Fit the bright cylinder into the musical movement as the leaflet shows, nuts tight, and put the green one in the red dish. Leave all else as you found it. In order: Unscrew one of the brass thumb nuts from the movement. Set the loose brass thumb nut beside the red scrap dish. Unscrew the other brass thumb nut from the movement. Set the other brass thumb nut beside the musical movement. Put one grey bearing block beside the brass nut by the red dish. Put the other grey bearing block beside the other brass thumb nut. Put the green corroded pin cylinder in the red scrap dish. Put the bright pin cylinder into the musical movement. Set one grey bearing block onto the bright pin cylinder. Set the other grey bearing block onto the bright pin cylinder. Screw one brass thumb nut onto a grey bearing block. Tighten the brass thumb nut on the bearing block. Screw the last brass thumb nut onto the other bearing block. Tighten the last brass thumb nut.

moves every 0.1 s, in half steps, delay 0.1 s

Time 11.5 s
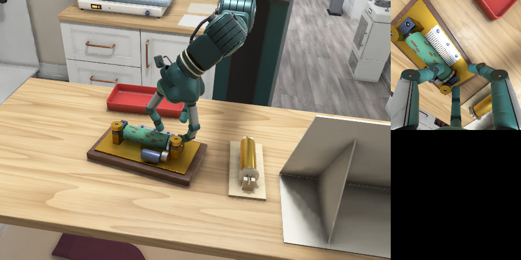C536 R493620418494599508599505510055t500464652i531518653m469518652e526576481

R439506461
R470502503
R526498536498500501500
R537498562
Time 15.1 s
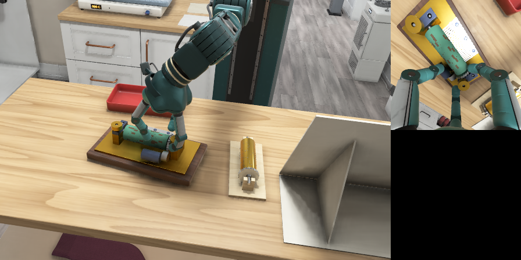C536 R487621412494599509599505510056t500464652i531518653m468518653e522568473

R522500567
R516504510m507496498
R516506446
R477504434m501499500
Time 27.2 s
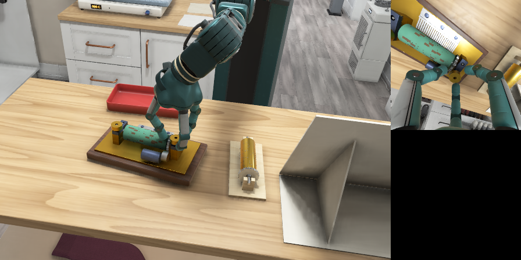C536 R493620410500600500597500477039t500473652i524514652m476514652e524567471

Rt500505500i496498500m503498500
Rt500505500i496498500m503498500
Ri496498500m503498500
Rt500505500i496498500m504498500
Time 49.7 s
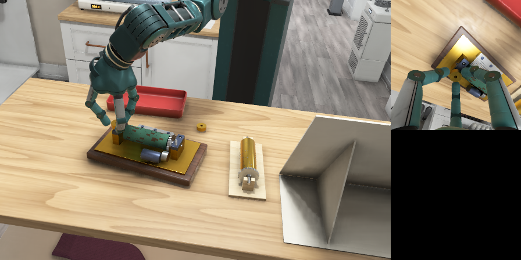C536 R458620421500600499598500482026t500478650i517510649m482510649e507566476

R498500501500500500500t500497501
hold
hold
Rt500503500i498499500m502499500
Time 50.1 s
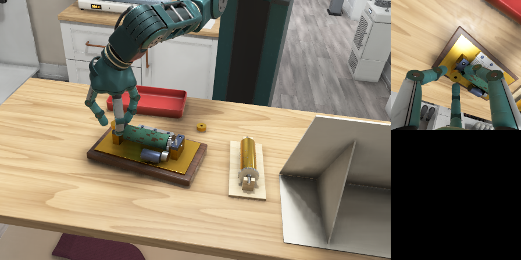C536 R458620421500600500598500480041t500471653i525514652m475515652e507565476

Rt500505500i496498500m504498500
Rt500505500
Rt500505500i496498500m504498500
Rt500505500i496498500m504498500
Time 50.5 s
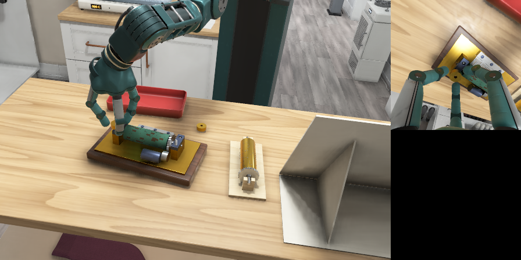C536 R458621421500600500598500481033t500476653i522513652m478513652e507565476

Rt500505500i496498500m504498500
Rt500505500i496498500m504498500
Rt500501500i496497500m504498500
Ri496497500m504498500
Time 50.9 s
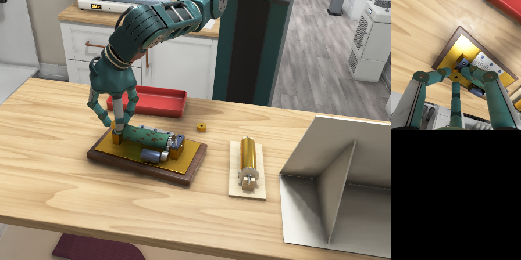C536 R458620421500600500598500481024t500481653i518510653m482510652e506565476

Ri499500500m504498500
Rt500505498i497498498m503498498
Rt500508497i493496496m506496496
R500504500500496500500t500509497i491495496m507496496
R502502499500470500500i492495496
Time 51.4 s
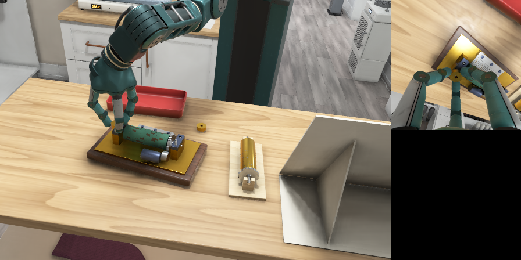C536 R458621421500600500598500481021t500481653i517510652m484509652e507566476

R502502499500442500500t500507497
R502502499500428500500i492495496
R503502501500428500500t500509496i491494495m508495496
R502502499500428500500i490494495m509494495
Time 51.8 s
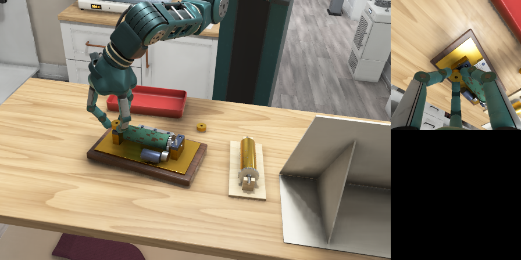C536 R458620421500600500598500521021t500481653i516509652m484509652e508572483

R500498500500432500500t500510496i489493495m510494495
R499478503498458501500i489493495
R496462506498488501500i489493495
R479474526499520498500t500508496i491494495m508495496
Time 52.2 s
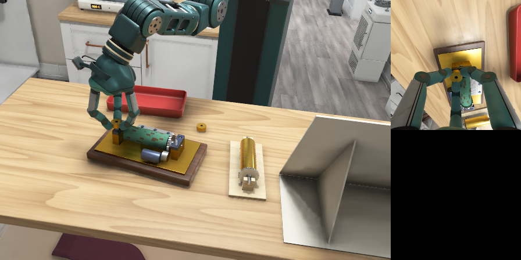C536 R458617421499600500583501556020t500482653i516509652m484509652e507575486

R458502547501542497500t500506497i493495496m506496497
R443528566502556499500i493495496
R438542570500562500500i493495496
R440552569500562500500
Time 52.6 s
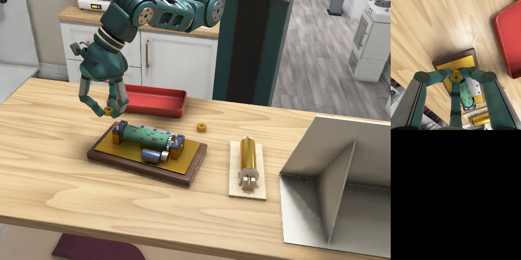C536 R451617430500600500594500534021t500482652i516509652m484509652e505575488

R447558564501556502500t500508497i491494496m508495496
R462560545501542502500i490494496m509495496
R476558529501526502500t500509496i489493495m510494495
R488554512501512502500
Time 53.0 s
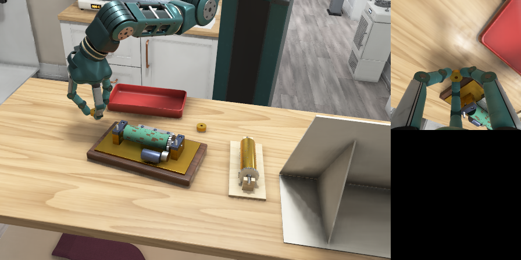C536 R440629443500600500600500494020t500482652i516509652m484509652e501576492

R495546504
R500528500i491494495m509495496
R502510499500500500500i489493494m510494495
Rt500506497i493495496m507496497
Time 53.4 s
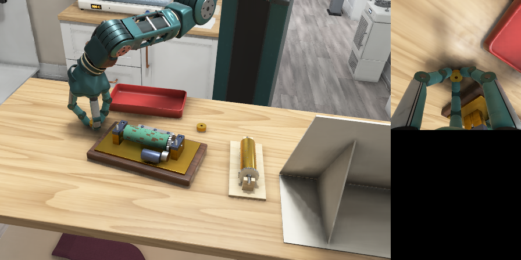C536 R439638445500600500599500489020t500482652i516509652m484509652e500575492

hold
Rt500505498i495496497m505497498
Rt500502499i498499499m502499499
Rt500499500i500500501m499500500
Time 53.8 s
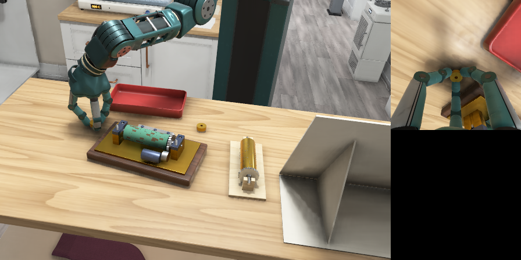C536 R439638445500600500599500489021t500482652i516509652m484509652e500575492

Rt500499500i501500500
R500498500t500498500i501501500m498501500
R500478500t500498500i502501500m498501500
R503456496500498500500t500494500i505503500m495503500
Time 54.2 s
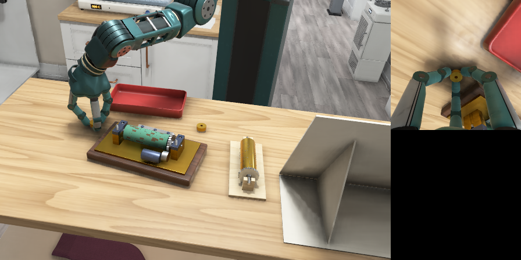C536 R439637445500600500599500489025t500479653i518510653m482510652e500575492

R515446490500494500500t500489500i509505500m490505500
R531446485500488500500t500485500i513507500m486508500
R548442475502480499500t500486500i513508500m487508500
R563440465502474499500
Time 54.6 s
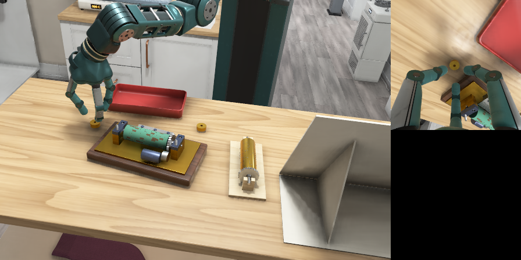C536 R442627443500600499600500493044t500469653i525515653m474515652e502576492

R574440460500470500500
R578446460500468500500
R581454456501468497500
R583464455501466497500
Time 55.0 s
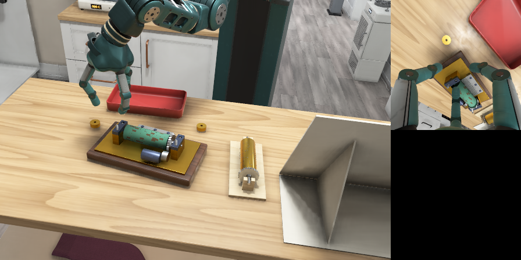C536 R457614435499600500599501514063t500460653i535520653m465520652e509578490

R587478451500464500500
R590494452500464500500
R589510450499464498500
R587522451499464498500
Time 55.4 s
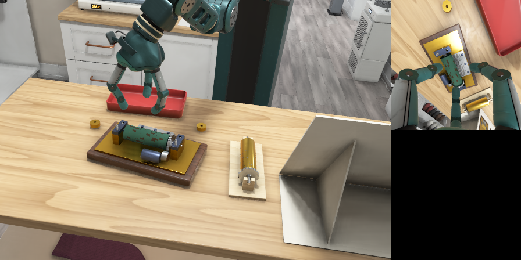C536 R477608423499600500591501542064t500460653i535520653m465520652e518579486

R583534455500466500500
R576538461500470500500
R560534468499476498500
R542526477499484498500
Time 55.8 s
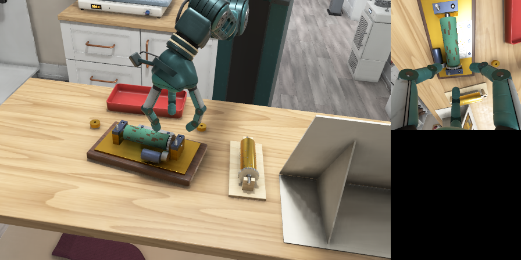C536 R494615414499600500579500562064t500460653i535520653m465520652e525579485

R521514488499492498500
R506506495
R500502500
R500502500500500500500
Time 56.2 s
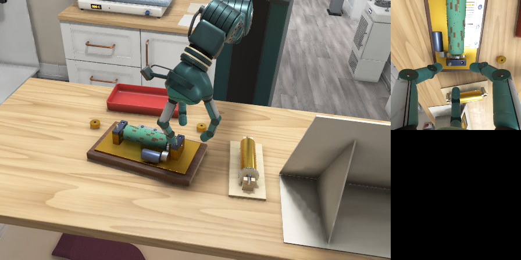C536 R498617411500600500575500566064t500460653i535520653m465520652e526579485

R500504500
R500520500
R499536503
R499540503
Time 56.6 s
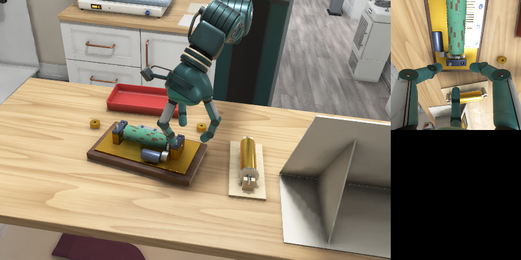C536 R498620412500600500575500566064t500460653i535520653m465520652e526580486

R498534501
R499522498
hold
R500502500
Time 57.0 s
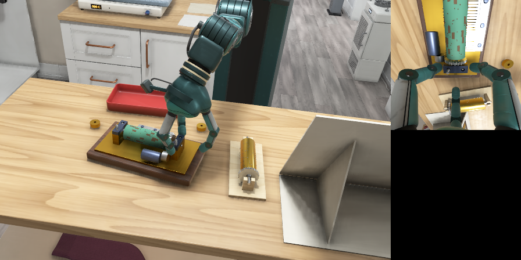C536 R498625412500600500575500566064t500460653i535520653m465520652e526581487

hold
Rt500503500i497498500m502499500
Rt500505500i495497500m504498500
Rt500505500
Rt500505500i496497500m504498500
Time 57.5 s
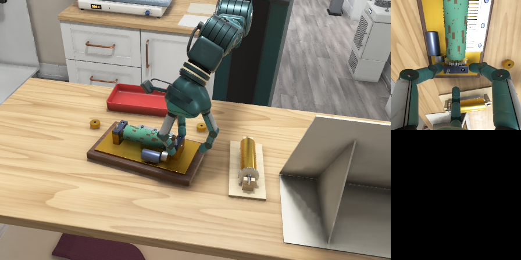C536 R498625412500600500575500566059t500463653i533519653m467519652e526581487

Rt500502499i498499499m501500500
Rt500505499i494496498m504497499
Rt500508497i489494496m508495497
Rt500509497i488493496m510494497
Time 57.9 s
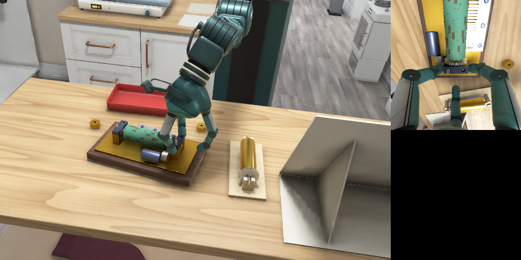C536 R498625412500600500575500566053t500465653i531518653m471517652e526581487

R500500500
R500488500t500510498i487493497m505497499
R500474500i487493496
R500466500
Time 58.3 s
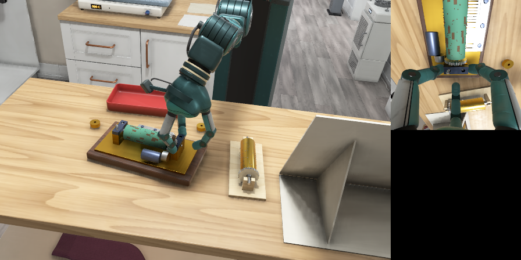C536 R498623412500600500575500566045t500466652i530517652m480512649e526580486

R501466502t500509497i489493496m499500500
R504470509t500507498i491495497m496502501
R510476520t500505498i493496498m494503502
R519494544t500505499i494497499m494503502
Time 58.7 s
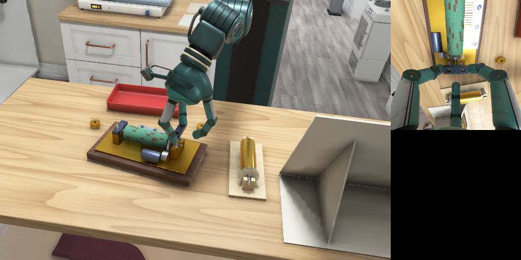C536 R498616413500600500575500566046t500466653i530517653m479512650e526581487

R528510566t500507499i492495498m498501501
R535524585t500510497i489493496m504498498
R538534593i487493496m505497498
R537544591t500509497i489493496m503498499
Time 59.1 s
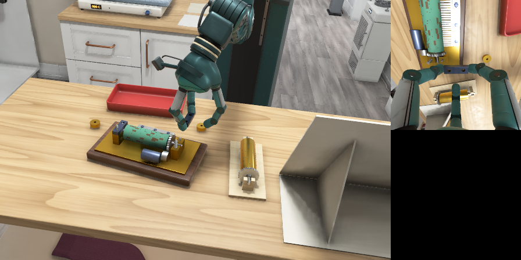C536 R504618425500600500575500566048t500466653i530517653m476514651e529587497

R534548584t500507498i490494497m500500501
R525542566m498501501
R517530545t500506498i491495497
R510518522m498501500
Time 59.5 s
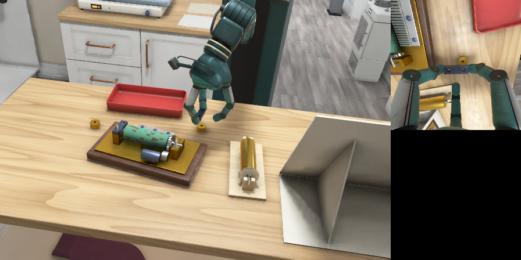C536 R511627443500600500575500566046t500466652i530517653m478513650e534594517

Ri492496498
Rt500508498i490495497m501500500
Rt500510497i488493496m503498499
R498504501
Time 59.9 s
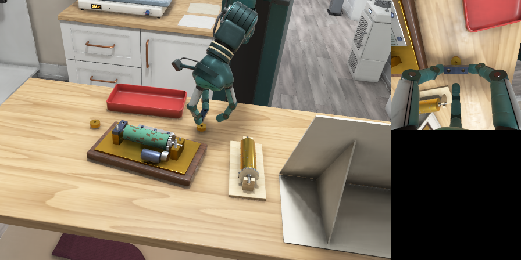C536 R512628445500600500575500566048t500466652i530517653m477513650e535594518

R498520501503500501500
R500536500
R500538500503500501500
R500532500
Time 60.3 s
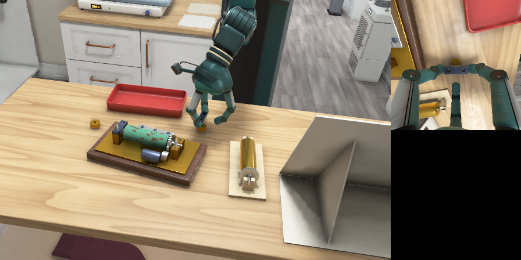C536 R512632445500600501575499566045t500466652i530517653m480512649e535594519

R500520500
hold
Rt500508498i489494496m499500500
hold
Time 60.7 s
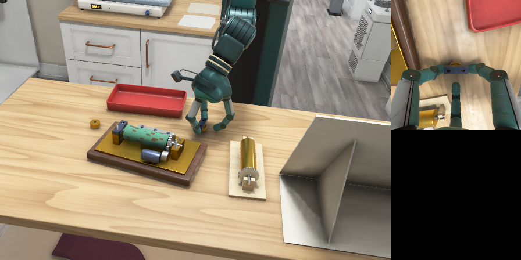C536 R512636445499600502575499566045t500466652i530517653m480512649e535595519

Rt500506498i492495497
Rt500502499i497499499
Rt500499500i501500500
Rt500499500i501501500m499500500
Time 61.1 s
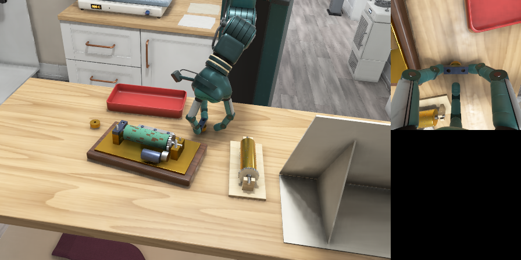C536 R512636445499600502575499566047t500465652i530518652m479512649e535595519

R500496500t500499500i502501500m498501500
R497474499500502500500t500498500i502501500m497502500
R491454495500504500500t500495500i504502500m493504501
R470448488500516500500m490506502
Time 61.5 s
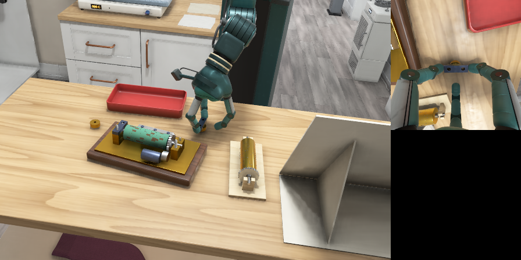C536 R512632445499600502576499565051t500463652i533519652m477513649e535594518

R448452481500528500500t500498500i502501500m491505502
R423458471500540500500m493504502
R406462466500550500500
R395468462498556501500
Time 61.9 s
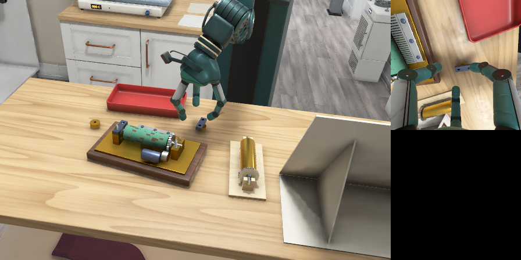C536 R502623442500600501586499551062t500460652i535520652m468519652e531592509

R395474462499556503500m498501500
R395482462499556503500
R393490463499556503500
R395498462498554501500
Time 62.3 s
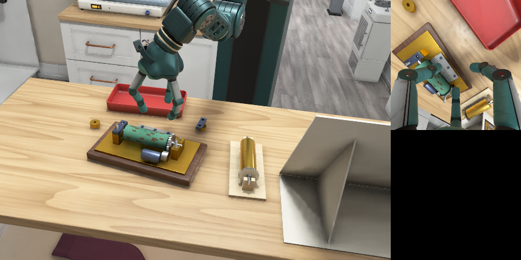C536 R477617433500600501600500507064t500460652i535520652m465520652e517581489

R399504462498552501500
R421506470499542503500
R443506479501530502500
R471504490498516501500
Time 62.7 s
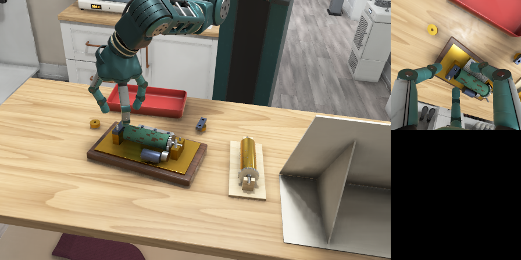C536 R459617427500600500597500476064t500460652i535520652m465520652e507570480

R492502497498506501500
hold
hold
R501520497
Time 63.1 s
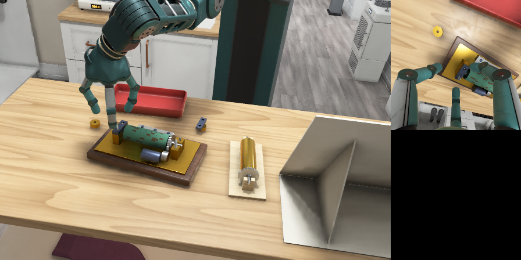C536 R455617426500600500595500468064t500460652i535520652m465520652e505566478

R501536497
R500542500
R500534500
R500522500
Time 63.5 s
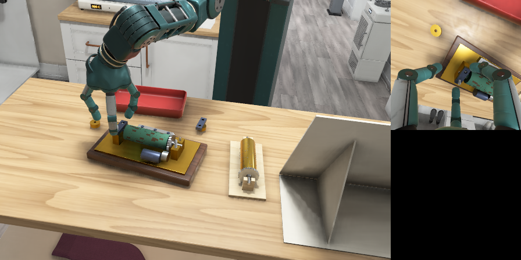C536 R455624426500600500595500468064t500460652i535520652m465520652e505566478

hold
hold
hold
Rt500505500i496498500m504498500
hold
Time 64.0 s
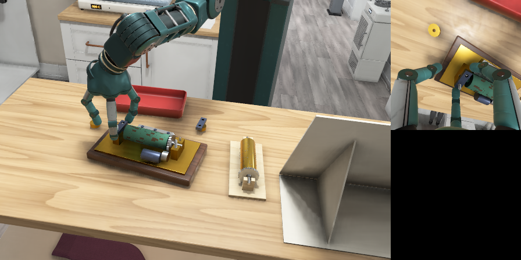C536 R455625426500600500595500468064t500460652i535520652m465520652e505566478

Rt500505500i496498500
Rt500504500i496498500m504498500
Rt500501500i499499500m501500500
Rt500503499i495497499m505497499
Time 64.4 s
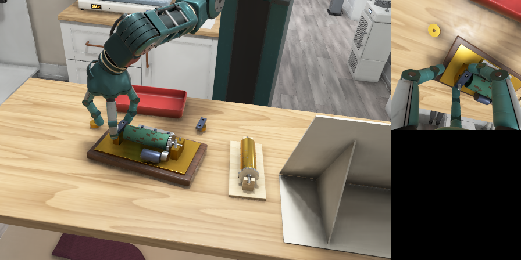C536 R455625426500600500595500468054t500466652i531518653m469518652e505566478

Rt500506498i491495497m509495497
Rt500507498i489494496m511494497
hold
hold
R500494500
